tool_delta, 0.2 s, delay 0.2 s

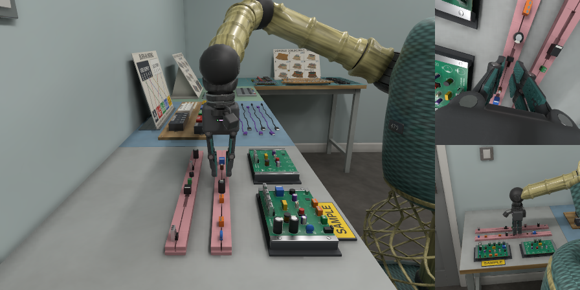R 6 275 658, 1 100 0, -100 1 1, 20. Camera 327, 0 32 95, 100 1 0

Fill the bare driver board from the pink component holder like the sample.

R500500502500500500500
